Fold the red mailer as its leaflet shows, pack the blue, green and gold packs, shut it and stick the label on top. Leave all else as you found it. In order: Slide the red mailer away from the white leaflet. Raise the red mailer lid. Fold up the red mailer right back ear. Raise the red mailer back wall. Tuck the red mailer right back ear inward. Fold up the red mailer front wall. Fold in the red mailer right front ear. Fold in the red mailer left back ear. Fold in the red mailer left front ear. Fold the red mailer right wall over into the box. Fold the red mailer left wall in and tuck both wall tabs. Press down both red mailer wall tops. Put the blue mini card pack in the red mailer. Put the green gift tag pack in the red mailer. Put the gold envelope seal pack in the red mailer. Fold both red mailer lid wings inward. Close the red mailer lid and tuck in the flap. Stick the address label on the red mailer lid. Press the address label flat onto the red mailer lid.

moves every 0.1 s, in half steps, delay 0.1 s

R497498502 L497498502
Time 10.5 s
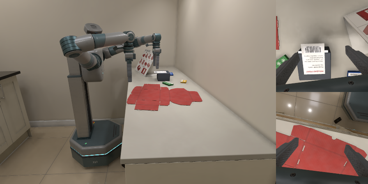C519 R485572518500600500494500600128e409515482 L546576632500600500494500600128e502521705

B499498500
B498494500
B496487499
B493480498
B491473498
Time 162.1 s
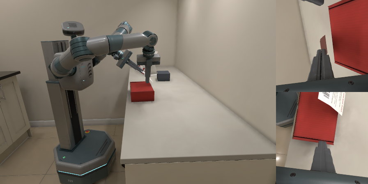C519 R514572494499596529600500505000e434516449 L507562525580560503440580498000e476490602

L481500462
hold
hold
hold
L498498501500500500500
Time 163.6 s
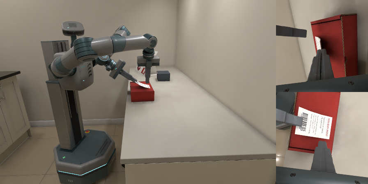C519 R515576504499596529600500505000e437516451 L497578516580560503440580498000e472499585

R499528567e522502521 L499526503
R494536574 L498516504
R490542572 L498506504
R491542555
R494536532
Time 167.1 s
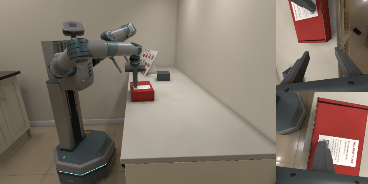C519 R495587520499596529600500505000e430517446 L478564553545589502411545496071e485492627

hold
hold
R498480501
R498454497499502503517e495476508 L498500501
R497432472
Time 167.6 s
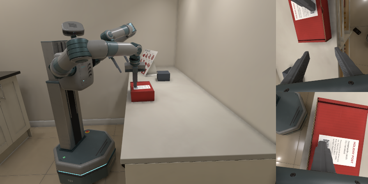C519 R495587519499596529600500505000e430517446 L478564553545589502411545496071e485492627

R493428443500500500519
R490434419
R490438410500500500518 L498498501
R490440407e459494476
R490440407498500501518e461492479
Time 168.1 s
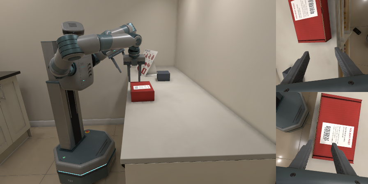C519 R494573507499596529600500504052e423513442 L478564553545589502411545496071e485492627

R490440407e463492482
R491442412e470496486
R493458439e481496493
hold
hold
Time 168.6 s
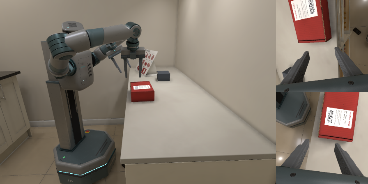C519 R492561487499596529600500504070e415512438 L478564553545589502411545496071e485492627

hold
hold
hold
hold
hold
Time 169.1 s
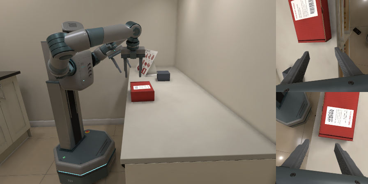C519 R492560487498596529600500504070e415511438 L478564553545589502411545496071e485492627

hold
hold
hold
hold
hold
